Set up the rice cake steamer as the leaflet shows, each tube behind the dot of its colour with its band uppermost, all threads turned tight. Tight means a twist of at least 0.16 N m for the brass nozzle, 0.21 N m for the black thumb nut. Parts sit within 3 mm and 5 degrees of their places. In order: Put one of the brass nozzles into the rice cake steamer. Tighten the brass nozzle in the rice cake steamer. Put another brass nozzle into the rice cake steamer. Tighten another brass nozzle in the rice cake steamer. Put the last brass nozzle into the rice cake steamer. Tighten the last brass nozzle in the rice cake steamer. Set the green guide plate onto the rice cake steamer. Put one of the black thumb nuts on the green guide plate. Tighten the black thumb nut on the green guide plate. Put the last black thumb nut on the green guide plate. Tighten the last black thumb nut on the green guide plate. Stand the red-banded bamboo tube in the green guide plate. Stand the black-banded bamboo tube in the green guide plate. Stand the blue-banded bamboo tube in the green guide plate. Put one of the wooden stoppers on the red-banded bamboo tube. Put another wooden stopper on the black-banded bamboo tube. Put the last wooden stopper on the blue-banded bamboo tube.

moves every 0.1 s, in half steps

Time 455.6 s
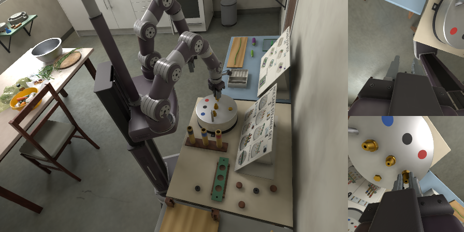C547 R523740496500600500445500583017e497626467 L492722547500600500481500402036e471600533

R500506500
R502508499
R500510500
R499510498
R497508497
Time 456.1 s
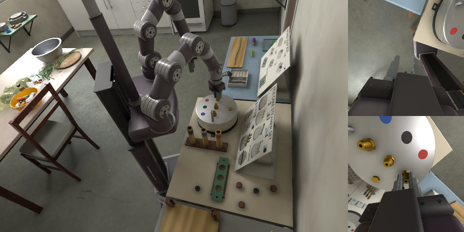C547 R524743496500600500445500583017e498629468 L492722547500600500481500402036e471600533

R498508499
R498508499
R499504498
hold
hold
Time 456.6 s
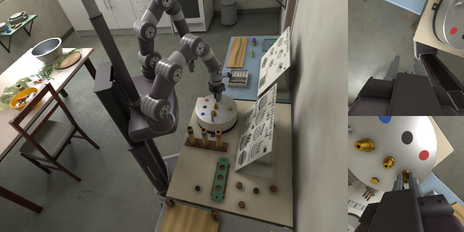C547 R524745496500600500445500583017e498630468 L492722547500600500481500402036e471600533

R499500498500550500500
R499500498501600498500
R499500498501618498500
R499500498500620500500
R498500499500620500500
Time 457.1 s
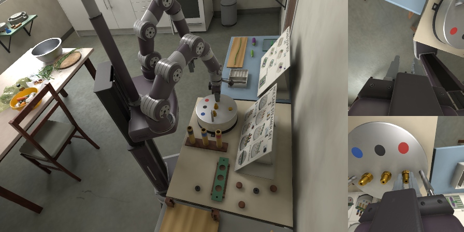C547 R524745496500600500533500594017e498630468 L492722547500600500481500402036e471600533

R498500499502620499500
R498500499502620499500
R498500499502620499500
R498500499502620499500
R498500501502618499500
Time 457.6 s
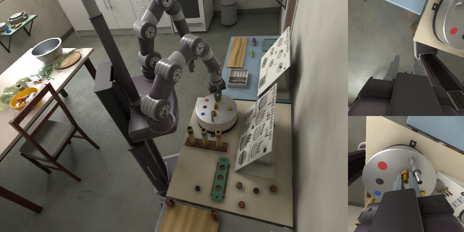C547 R524745496501600500599500511017e498630468 L492722547500600500481500402036e471600533

R498500501502618499500
R498500501502620499500
R498500501502620499500
R498500501502620499500
R500500500502620499500
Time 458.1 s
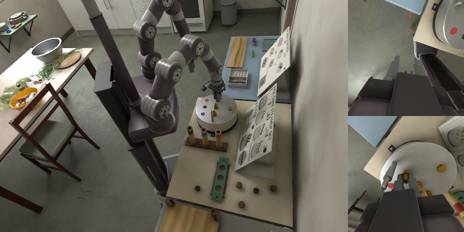C547 R524745496500600500553500415017e498630468 L492722547500600500481500402036e471600533

R500500500501618498500
R500500500501620498500
R500500500502620499500
R500500500502618499500
R500500500501618498500
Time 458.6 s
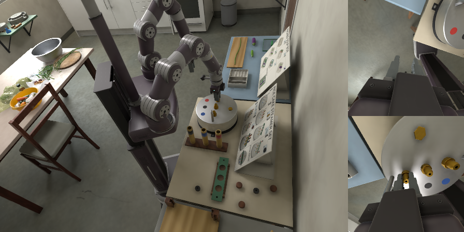C547 R524745496500600500447500415017e498630468 L492722547500600500481500402036e471600533

R500500500501620498500
R500500500501620498500
R500500500502620499500
R500500500502620499500
R500500500501618498500
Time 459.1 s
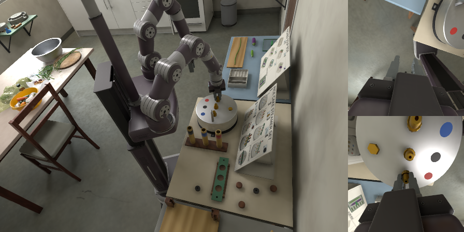C547 R524745496500600500401500511017e498631468 L492722547500600500481500402036e471600533

R500500500501602498510
R499500498501520498500
R499500498500432500500
R498498499500388500500
R497498497500380500500
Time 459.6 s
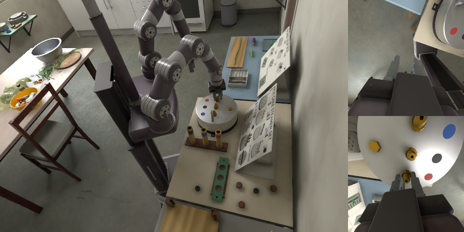C547 R524746497500600500401500483027e498631468 L492722548500600500481500402036e471600533

R497498497500380500500
R498498499500380500500
R499498498500382500500
R499498498500382500500
R499500496500382500500
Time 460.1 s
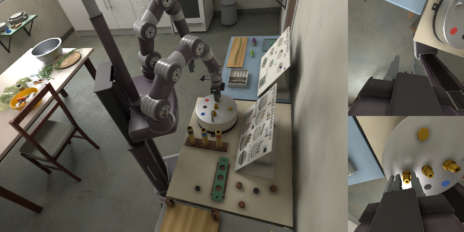C547 R524746497501600500472501404027e498631468 L492722547500600500481500402036e471600533

R497500497500382500500
R498498499498380501500
R498498499498380501500
R499498498500380500500
R499498498500382500500
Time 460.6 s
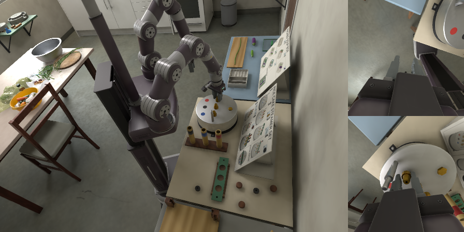C547 R524746497500600500575500434027e498631468 L492722547500600500481500402036e471600533

R499498498500382500500
R498498499500382500500
R497498497500382500500
R499498498499380498500
R499498498499380498500
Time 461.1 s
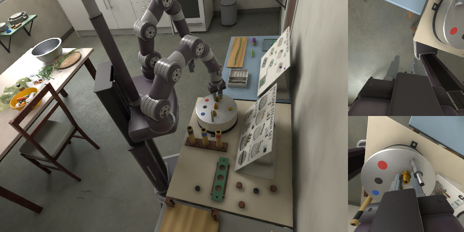C547 R524746496501600500592499538027e498631468 L492722547500600500481500402036e471600533

R498498499500380500500
R498498499500382500500
R499498498500382500500
R499498498500380500500
R499498498500380500500
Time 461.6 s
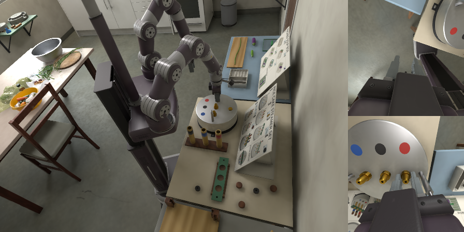C547 R524746497500600500505500600027e498631468 L492722547500600500481500402036e471600533

R499498496499380498500
R497498497499398498472
R498498499500482500500
R498500499502570499500
R498500499502612499500
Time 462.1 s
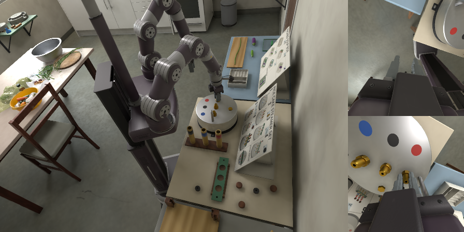C547 R524746496501600500488500599017e497631468 L492722547500600500481500402036e471600533

R498500499500620500500
R498500501500622500500
R498500501502620499500
R498500501502620499500
R498500501502620499500
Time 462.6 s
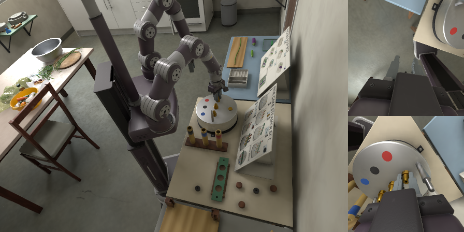C547 R524746496501600500584500554017e497631468 L492722547500600500481500402036e471600533

R498500501502620499500
R498500501502620499500
R500500500502620499500
R500498500502620499500
R500498500502620499500
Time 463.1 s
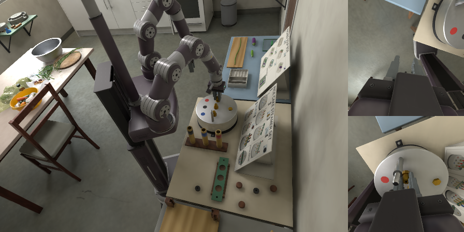C547 R524746496500600499585500447017e498631468 L492722547500600500481500402036e471600533

R500498500501620498500
R500498500501618498500
R500498500501618498500
R500498500501620498500
R500498500501620498500
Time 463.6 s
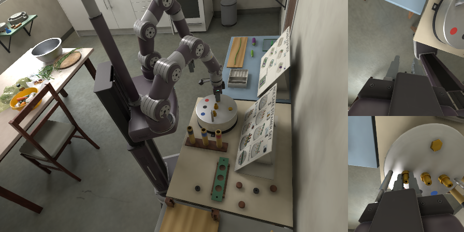C547 R524746496500600500489500401017e498631468 L492722547500600500481500402036e471600533

R500498500501620498500
R500498500501620498500
R500498500501620498500
R500498500501618498500
R500498500501618498500
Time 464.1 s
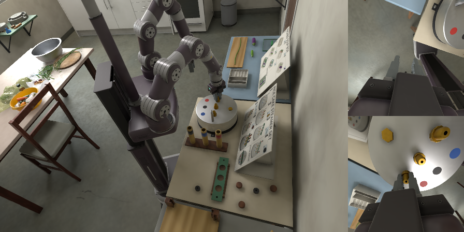C547 R524746496500600500406500467017e497631468 L492722547500600500481500402036e471600533

R500498500502620499500
R500498500502620499500
R500498500501610498500
R500498500501570498500
hold
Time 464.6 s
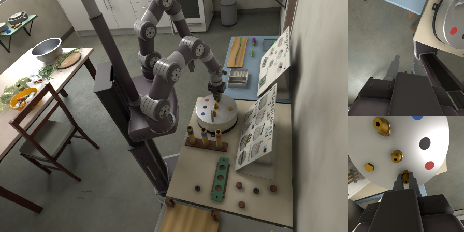C547 R524746496500600500414500551017e497631467 L492722547500600500481500402036e471600533

hold
hold
R499498498499450498510
R499498498500400500500
R498498499500380500500
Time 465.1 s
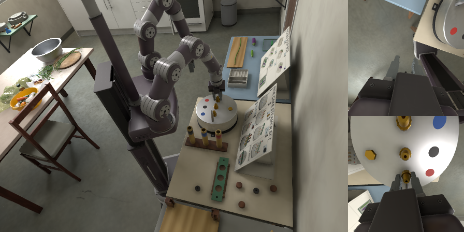C547 R524746497500600500400500506027e497631467 L492722548500600500481500402036e471600533

R498500499500380500500
R497500497500382500500
R499498496500382500500
R499498496500380500500
R498498499500380500500
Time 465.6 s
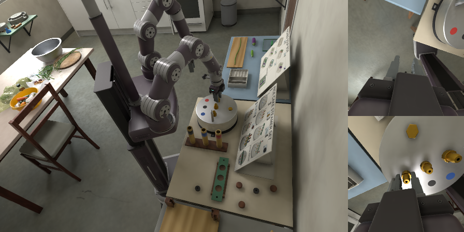C547 R524746496501600500452500412027e497631467 L492722547500600500481500402036e471600533

R498498499500382500500
R499498498500382500500
R499498498500380500500
R499498498500380500500
R498498499498382501500
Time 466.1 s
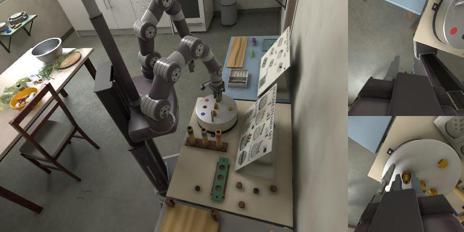C547 R524746496500600501558500419027e497631467 L492722547500600500481500402036e471600533

R498498499498382501500
R499498498500382500500
R499498496500382500500
R497498497500380500500
R498498499500380500500
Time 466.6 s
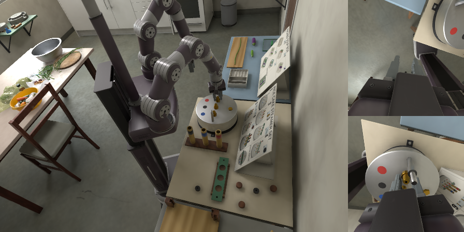C547 R524746496500600500599500517027e497631467 L492722547500600500481500402036e471600533

R499498498499382498500
R499500498499382498500
R498498499500382500500
R498498499500380500500
R499498496500382500500
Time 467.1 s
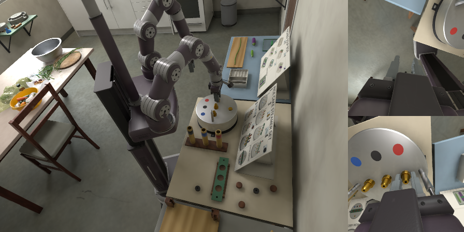C547 R524746497500600500527500596027e497631467 L492722547500600500481500402036e471600533

R499498496500382500500
R499498498500380500500
R498498499500396500472
R498498499500482500500
R499498498500570500500
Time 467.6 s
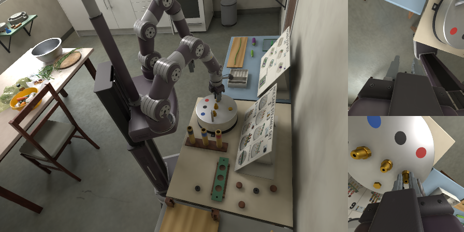C547 R524746496500600500467500594017e497631467 L492722547500600500481500402036e471600533

R498498499501612498500
R498498499501620498500
R498498499500620500500
R498498501500620500500
R498498501502618499500
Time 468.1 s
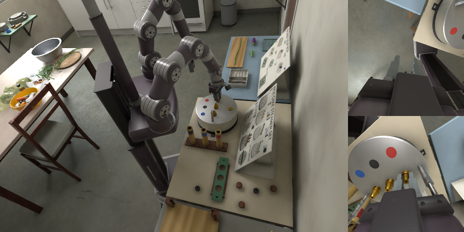C547 R524746496501600500570500571017e497632467 L492722547500600500481500402036e471600533

R498498501502618499500
R498498501502620499500
R498498501502620499500
R498498501502620499500
R498498501502618499500
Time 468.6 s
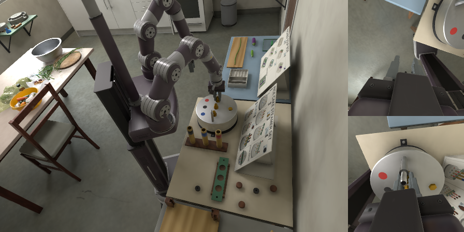C547 R524746496500600499594500467017e497632467 L492722547500600500481500402036e471600533

R500498500502618499500
R500498500501620498500
R500498500501620498500
R500498500501618498500
R500498500501618498500
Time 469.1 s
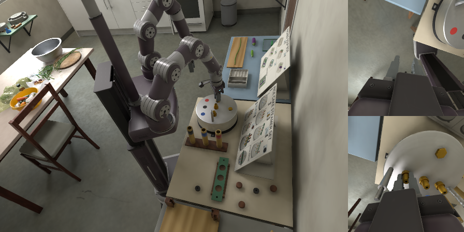C547 R524746496500600500512500401017e497632467 L492722547500600500481500402036e471600533

R500498500501620498500
R500498500501620498500
R500498500501618498500
R500498500501618498500
R499498498501620498500
